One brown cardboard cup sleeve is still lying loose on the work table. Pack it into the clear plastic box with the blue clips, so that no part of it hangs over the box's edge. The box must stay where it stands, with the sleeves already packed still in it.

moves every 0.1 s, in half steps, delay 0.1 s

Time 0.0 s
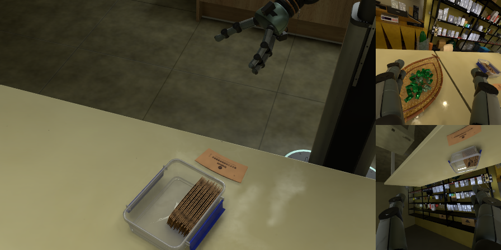C546 R534678486427550454551496414126t500425646i512574647m488574647e600604574 L669678381430529435429478567126t500575645i512426647m488426647e735624484

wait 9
R499502497t500501500i500499500m500499500
R497512480499504490500t500509500i500491500m500491500
R497522461497508480500t500512500i500488500m500488500 L498498499
R496532447496514470500t500511499i500489499m500489499
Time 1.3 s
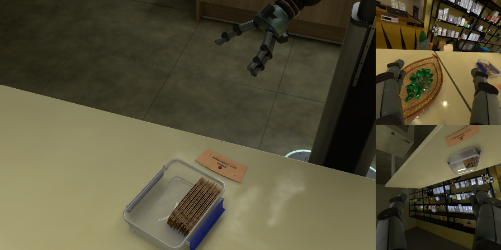C546 R534681482429554455548492413115t500433646i512565647m488565647e599608571 L669678381430529435429478567126t500575645i512426647m488426647e735624484

R495538440497518461500t500508499i500490499m500490499
R494546430497524452500t500506500i500489500m500489500
R495552424497528445500t500506500i500488500m500488500
R495558419500534440500t500506500i500488499m500488499
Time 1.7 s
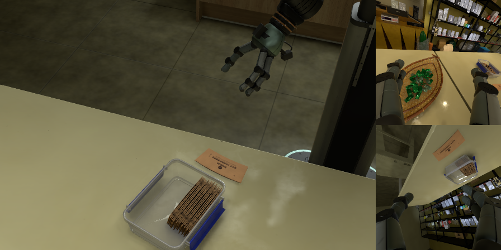C546 R533691468443574465527477407092t500443646i512552647m488552647e592623559 L669678381430529435429478567126t500575645i512426647m488426647e735624484

R495556424502538439500t500507500i500488495m500488495
R496556426506542441500t500508500i500494498m500494498
R495556433509544443500t500509499i500496496m500496496
R494554441513544450500t500509496i500499498m500499498
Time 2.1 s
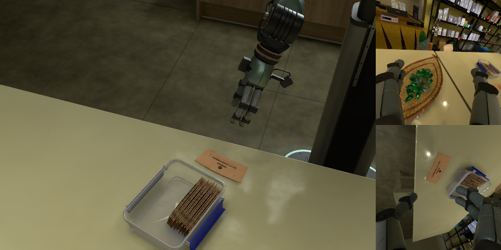C546 R533704452470594481488477403072t500452645i512541643m488541643e574637538 L669678381430529435429478567126t500575645i512426647m488426647e735624484

R495552449514542455500t500501500i500497498m500497498
R498546460514534464500t500511500i500491498m500491498
R498536471511526472500t500504500i500498500m500498500
R497526480509520480500t500511498i500495500m500495500
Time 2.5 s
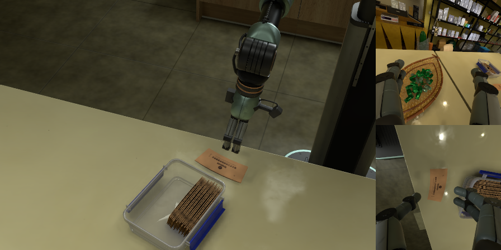C546 R533714443494600496459494409056t500461644i512535641m488535641e563641519 L669678380430529435429478567126t500575645i512426647m488426647e735624484

R498520487507514488500t500513497i500494499m500494499
R500512496504508493500t500509498i500495499m500495499
Rt500492497i500507500m500507500
R499498502t500488498
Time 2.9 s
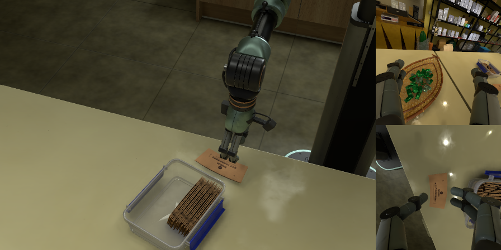C546 R533717441500600500452500412046t500469641i512532640m488532640e560641513 L669678381430529435429478567126t500575645i512426647m488426647e735624484

Ri500508501m500508501
hold
hold
hold
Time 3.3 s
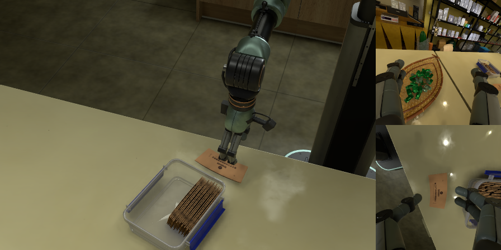C546 R533717441500600500452500412063t500459640i512540641m488540641e560641514 L669678381430529435429478567126t500575645i512426647m488426647e735624484

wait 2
R504518500
R510540499500498500500
R510554499
R507558499
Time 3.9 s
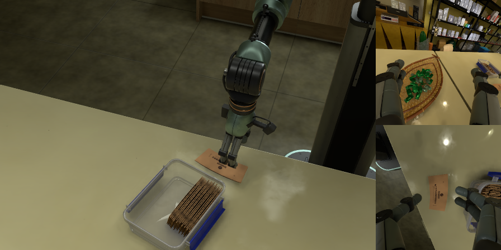C546 R534723441500600500453500412063t500459640i512540641m488540641e562641511 L669678381430529435429478567126t500575645i512426647m488426647e735624484

R503552499
R500546500
R499534502497500501500
R501524503
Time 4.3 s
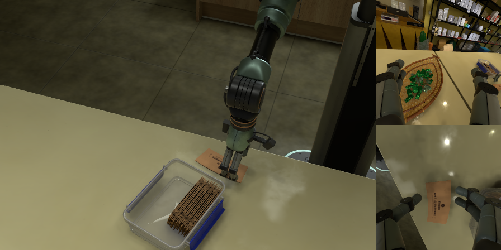C546 R534734441500600500453500412063t500459640i512540641m488540641e562641506 L669678381430529435429478567126t500575645i512426647m488426647e735624484

R501516503
R501510503
hold
hold
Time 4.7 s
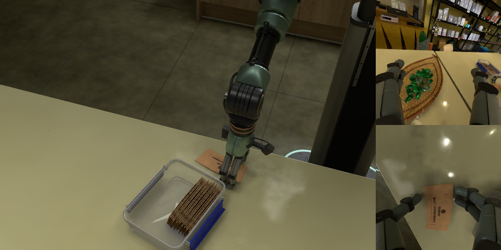C546 R534737441500600500453500412063t500459640i512540641m488540641e562641505 L669678381430529435429478567126t500575645i512426647m488426647e735623484

hold
R500506500t500504495i500495493m500495493
R500508500t500505493
R500510500i500496493m500496493
R501508503i500496494m500496494
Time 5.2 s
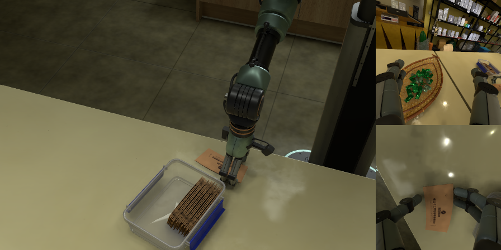C546 R534738441500600500453500412054t500463634i512535635m488535635e561641504 L669678381430529435429478567126t500575645i512426647m488426647e735624484

R501506503t500501499i500495496m500495496
R499506502t500502499i500495498m500495498
Rt500503498i500496500m500495500
R497504501t500502500i500495500m500499500
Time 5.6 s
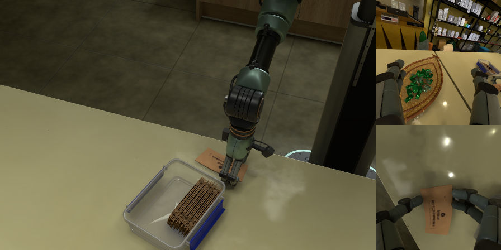C546 R535739441500600500453500412048t500464631i512530631m488530631e561641504 L669678381430529435429478567126t500575645i512426647m488426647e735624484

Rt500501502i500499499
Rt500504502i500498499m500498499
R499496502t500505501
R499490502i500497499
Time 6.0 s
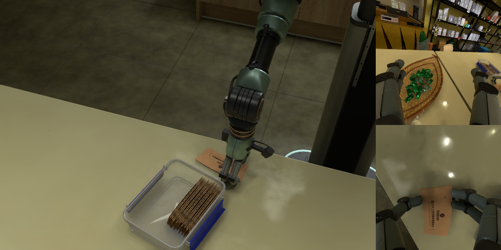C546 R534739441500600500453500412049t500464632i512529631m488530631e561641504 L669678381430529435429478567126t500575645i512426647m488426647e735624484

R499482502m500497499
R499476502
R500472504
R501470503
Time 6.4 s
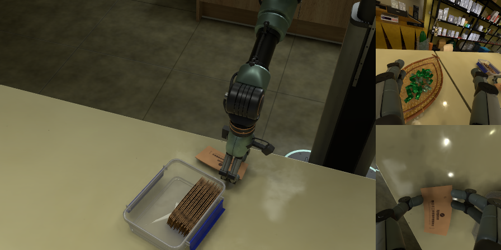C546 R534736441500600499453500412048t500464633i512529631m488530631e562641507 L669678380430529435429478567126t500575645i512426647m488426647e735624484

R501472503
R499476502
R499486502
hold
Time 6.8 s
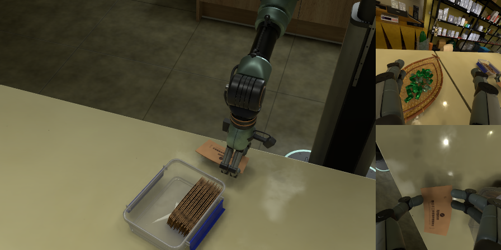C546 R534730441500600499453499412048t500464633i512529631m488530631e562641509 L669678381430529435429478567126t500575645i512426647m488426647e735624484

hold
R493478496496510502500
R484456491491522504500
R473440487484536505500
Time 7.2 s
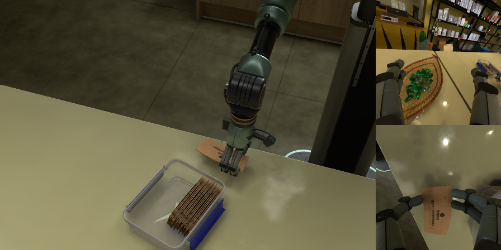C546 R533727440499600497449497414048t500464633i512529631m488530631e561641511 L669678380430529435429478567126t500575645i512426647m488426647e735624484

R462434478478548506500
R452436471474554506500
R444438466469560503500
R441448466468560500500
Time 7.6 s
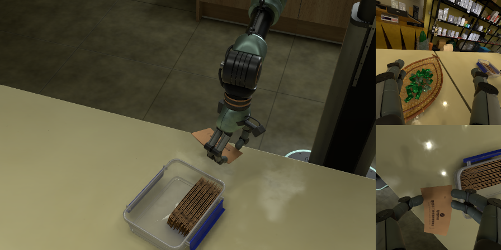C546 R524714434491598483423482439048t500464633i512529631m488530631e556640518 L669678381430529435429478567126t500575645i512426647m488426647e735624484

R438454463465562496500
R438462460465560494500
R436466459461558492500
R433472460459556491500
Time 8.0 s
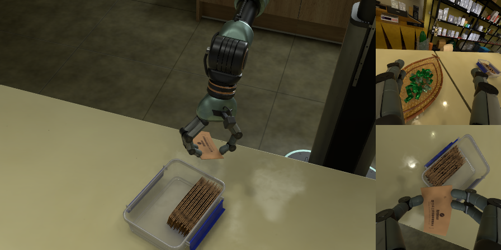C546 R511705425482592464404476485048t500464633i512529631m488530631e548637519 L669678381430529435429478567126t500575645i512426647m488426647e735624484

R434478462461554487500t500505498m500498500
R437484462462550485500
R442492465464542486500
R454500472474528490500
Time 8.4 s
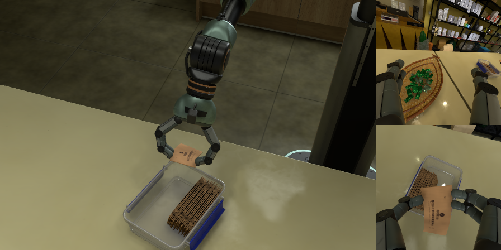C546 R497701416474581448405487528048t500465633i512530631m488530631e543636517 L669678381430529435429478567126t500575645i512426647m488426647e735624484

R463504477483518493500
R474508485
R484508491
R493504496499500502500
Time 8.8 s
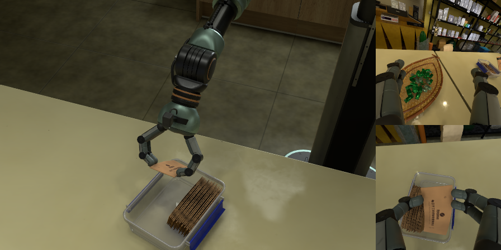C546 R489702411472577443408495539048t500465633i512530631m488530631e541635512 L669678381430529435429478567126t500575645i512426647m488426647e735624484

hold
hold
hold
hold
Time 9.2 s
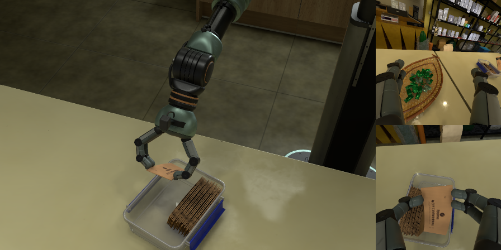C546 R489702410471577443408495539048t500465633i512530631m488530631e541635512 L669678381430529435429478567126t500575645i512426647m488426647e735623484

hold
hold
R502498501
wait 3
R499512502
R498528503
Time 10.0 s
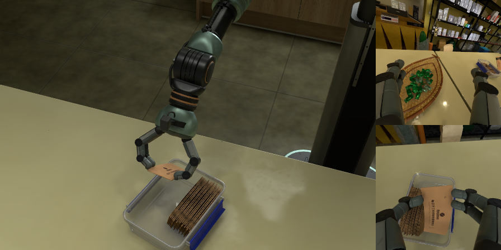C546 R489703410471577443408495539048t500465633i512530631m488530631e541635511 L669678381430529435429478567126t500575645i512426647m488426647e735624484

R501540503
R501544503
R501546503
R499542502
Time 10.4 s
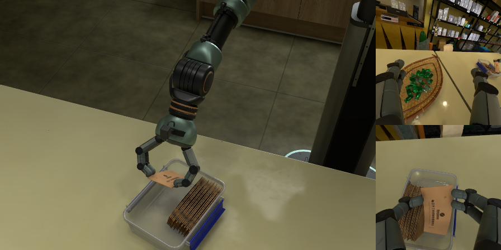C546 R489712410471577443408495539048t500465633i512530631m488530631e543636506 L669678381430529435429478567126t500575645i512426647m488426647e735624484

R502534501
R501524503
R501516503
R501512503
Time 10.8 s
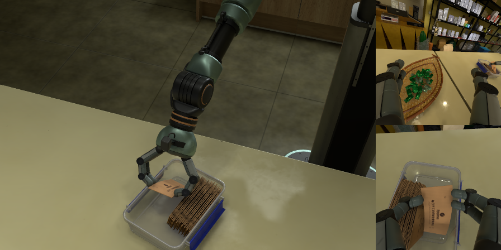C546 R489719410471577443408495539048t500465633i512530631m488530631e543636502 L669678381430529435429478567126t500575645i512426647m488426647e735623484

hold
hold
R500498500
hold
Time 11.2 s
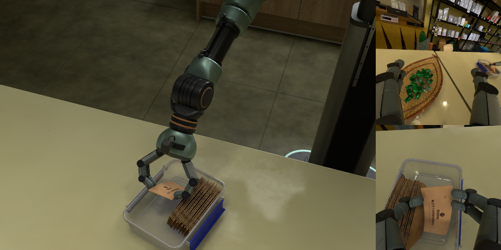C546 R489720410471577443408495539048t500465633i512530631m488530631e543636502 L669678381430529435429478567126t500575645i512426647m488426647e735623484

hold
Rt500504499i500498500m500498500
Rt500501500i500499500m500499500
Rt500499501i500501500m500501500
Rt500497503i500502500m500502500
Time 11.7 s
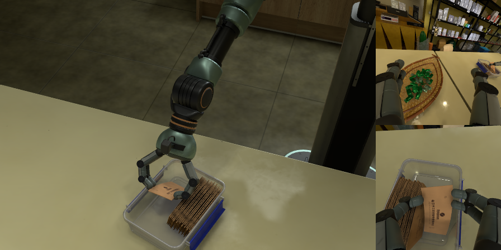C546 R489720410471577443408495539048t500465633i512530631m488530631e543636501 L669678381430529435429478567126t500575645i512426647m488426647e735623484

Rt500496505i500504502m500504502
Rt500496505i500507507m500507507
Rt500499502i500506507m500506507
hold
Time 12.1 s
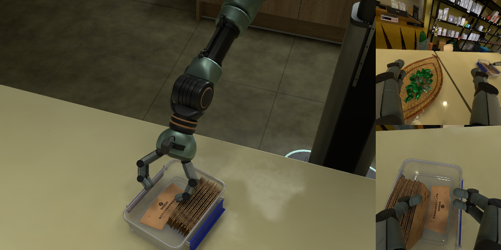C546 R489720410471577443408495539060t500460638i512537637m488537637e543636501 L669678381430529435429478567126t500575645i512426647m488426647e735623484

hold
Rt500501499
hold
R501490503t500499500
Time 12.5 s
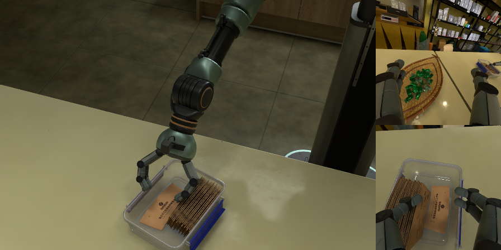C546 R489720410471577443408495539059t500462637i512538639m488538639e543636501 L669678381430529435429478567126t500575645i512426647m488426647e735623484

R501480503t500499500
R499462502
R501444503
R502426505
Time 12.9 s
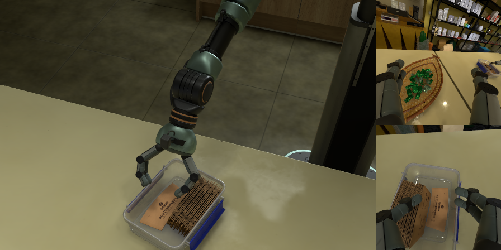C546 R489713410471577443408494539060t500461637i512538639m488538639e543636507 L669678381430529435429478567126t500575645i512426647m488426647e735623484

R504414509
R508408518
R515412527
R515430527
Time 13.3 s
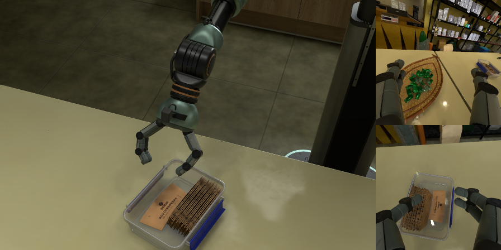C546 R491694414471577443408494539060t500461637i512538639m488538639e539634519 L669678381430529435429478567126t500575645i512426647m488426647e735624484

R510450519
R506468513
R504480509
hold
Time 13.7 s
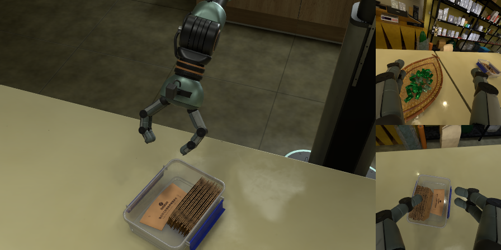C546 R492687417471577443408494539060t500461637i512538639m488538639e536631524 L669678381430529435429478567126t500575645i512426647m488426647e735624484

hold
hold
hold
hold
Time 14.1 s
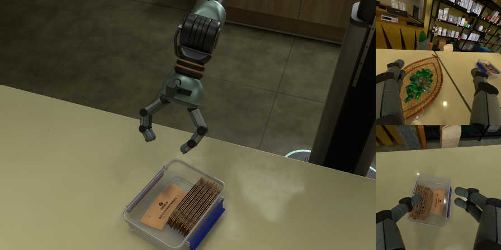C546 R492687417471577443408495539060t500461637i512538639m488538639e536631524 L669678381430529435429478567126t500575645i512426647m488426647e735624484

hold
hold
hold
hold
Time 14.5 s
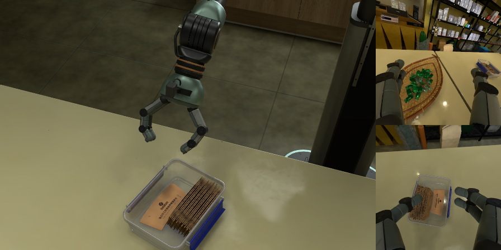C546 R492687417471577443408495539060t500461637i512538639m488538639e536631524 L669678381430529435429478567126t500575645i512426647m488426647e735624484

done
